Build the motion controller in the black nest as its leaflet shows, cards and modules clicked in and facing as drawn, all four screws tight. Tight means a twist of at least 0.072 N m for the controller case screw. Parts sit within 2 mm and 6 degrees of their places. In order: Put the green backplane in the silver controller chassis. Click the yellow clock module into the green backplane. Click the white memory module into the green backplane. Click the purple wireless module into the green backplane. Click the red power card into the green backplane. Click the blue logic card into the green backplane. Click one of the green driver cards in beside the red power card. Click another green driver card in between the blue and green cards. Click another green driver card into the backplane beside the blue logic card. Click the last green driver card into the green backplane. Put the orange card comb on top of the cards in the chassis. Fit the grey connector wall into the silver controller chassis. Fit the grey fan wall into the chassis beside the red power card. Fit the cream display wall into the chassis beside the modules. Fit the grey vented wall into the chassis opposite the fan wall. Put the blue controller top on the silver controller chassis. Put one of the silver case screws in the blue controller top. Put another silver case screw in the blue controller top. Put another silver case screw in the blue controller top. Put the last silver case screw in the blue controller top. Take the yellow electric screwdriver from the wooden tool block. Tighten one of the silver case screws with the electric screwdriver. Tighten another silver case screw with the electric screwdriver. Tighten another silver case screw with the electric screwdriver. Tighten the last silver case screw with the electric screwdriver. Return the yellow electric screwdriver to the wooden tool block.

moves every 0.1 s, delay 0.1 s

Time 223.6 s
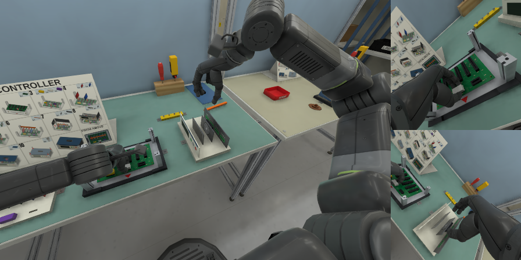C545 R511559349500600500433500574046t515516624i524577625m506578625r490540566l479540560e598543319 L438617320500600503540502409010t514466624i524441625m506441624r490457556l478458550e379567255

L499498498
L499498498
hold
hold
hold
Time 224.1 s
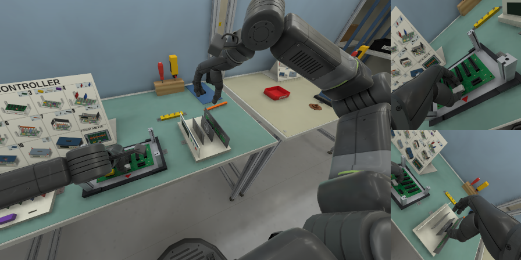C545 R511559349500600500433500574046t515516624i524577625m506578625r490540566l479540560e598543319 L438617320500600502540502409013t515467624i524440625m506439625r490457556l478458550e379567255

Lt502485495i498508497m500508497
Lt501495499i499503499m500503499
Lt500501500i500499500m500499500
L500499499t500501500i500499500
Lt500501500i500498500m500498500
Lt500502500i500498500m500498500
Lt500503500i500497500m500496500
Lm500498500
Li500497500r500501502l500501501
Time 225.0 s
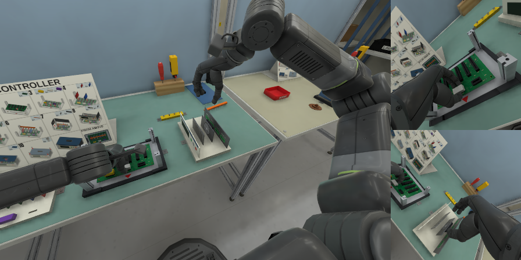C545 R511559349500600500433500574046t515516624i524577625m506578625r490540566l479540560e598543319 L438617320500600502540502409019t514471624i524437625m506436625r490457556l478458550e380567255

Lm500499500r500502506l501502505
L500497499t501501500r500501505l500502504
L500489499r500501503l501501506
L500479499r500502504
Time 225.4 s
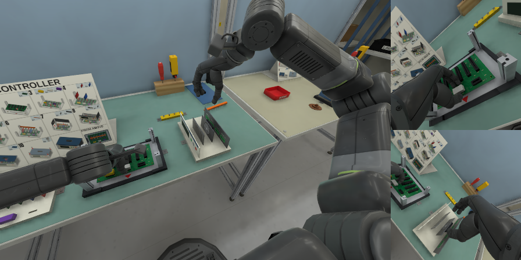C545 R511559349500600500433500574046t515516624i524577625m506578625r490540566l479540560e598543319 L438616320500600502540501409022t515472624i524434626m506434625r490459561l478460555e380566255

L500468499l501500504
L499462498
L497459497r500500502e498477500
L494460495i500501500r500499502e496476496
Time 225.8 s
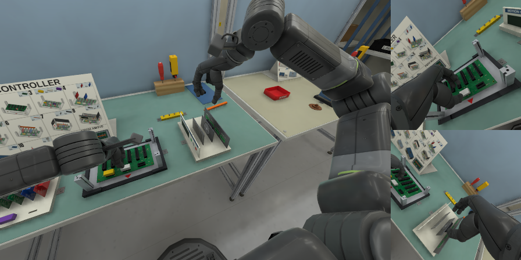C545 R511559349500600500433500574046t515516624i524577625m506578625r490540566l479540560e598543319 L438603320500600502540502409023t515472624i524434626m506434625r490461564l479461559e379559256

L486463491t500496499i500503499m500502499r500499501
L476470485500500501500t500499500i500501500m500501500
L462485477501500501500t500497500i500502500m500501500
L450498470t500493498i499503499m500503499r500499498l500500498
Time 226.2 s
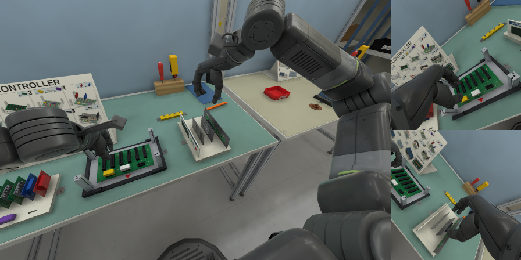C545 R511559349500600500433500574046t515516624i524577625m506578625r490540566l479540560e598543319 L431589316500600502540502409019t515470624i524436625m506435625r490460566l479461559e373553245

L443508467501501501500t500501500i500499500m500500501r500500501l500501500
L442511466502501501500t500503501m500499501r500500501l500500501
L443514466
L443514466502500501500
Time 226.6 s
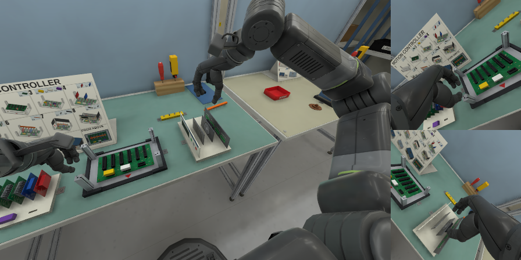C545 R511559349500600500433500574046t515516624i524577625m506578625r490540566l479540560e599543319 L408593303499600505539505408019t515470624i524436625m506436625r490460566l479461560e366557214

L443513466
L443514466502500501500
L444515467502501501500
L446518469
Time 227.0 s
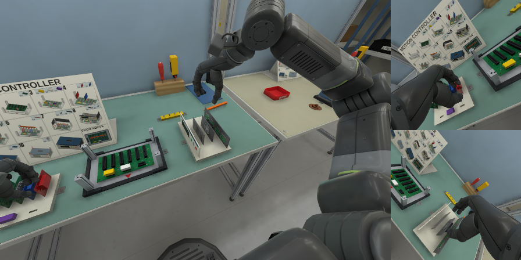C545 R511559349500600500433500574046t515516624i524577625m506578625r490540566l479540560e599543319 L384599289498600507539508408021t515471624i524435625m506435625r490460566l479461560e370555185

L455524475501500501500
L465531480e509498478
L482529489501500501500
L493522497
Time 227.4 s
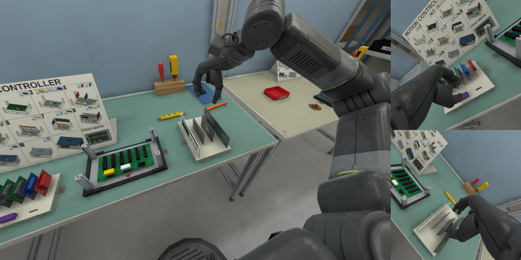C545 R511559349500600500433500574046t515516624i524577625m506578625r490540566l479540560e599543319 L366610279497600508538509408021t515471624i524435625m506435625r490460566l478461560e375553175

L500512500
L501504501
hold
Lm500498500
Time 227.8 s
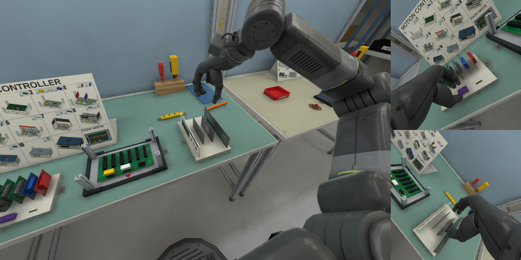C545 R511559349500600500433500574046t515516624i524577625m506578625r490540566l479540560e599543319 L366615279496599509538510408020t515471624i524435625m506437625r490460566l479461560e374553175

hold
Lm500497500
Lm500497501
hold
hold
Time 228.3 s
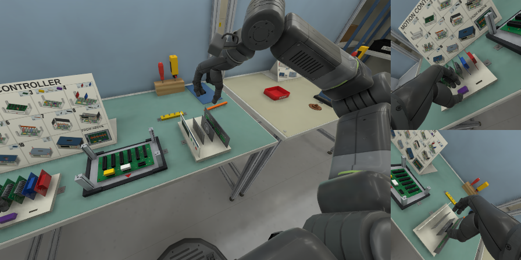C545 R511559349500600500433500574046t515516624i524577625m506578625r490540566l479540560e599543319 L366615279496599509538510408021t515471625i524435625m506435625r490460566l479461560e374553175

L501504501m501498501
L501510502
L501514503499500499500
L500516503t500498500i500501500m500498501
